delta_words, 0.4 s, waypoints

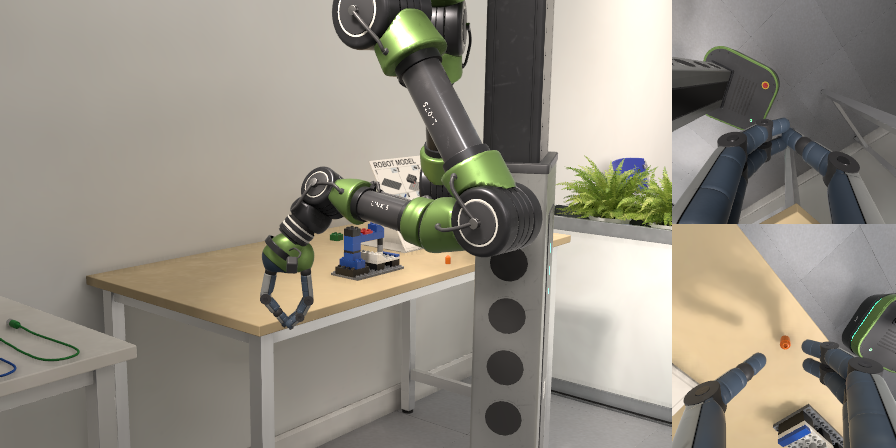R 317 464 2350, 0 100 0, 21 0 -98, 39, tips 0 -28 146, 12 27 146, -12 28 147. L -83 428 1455, 0 100 0, -100 0 -5, 0, tips 0 6 144, 12 -3 146, -12 -3 146. Base. Camera 1310, 0 17 98, 100 0 0

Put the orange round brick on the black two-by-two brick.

R left 1 down 13 tipaway 0 close 10t500506500i500495500m500494500 L right 0 tipaway 0t500500500i500502499m500502499 B499500500
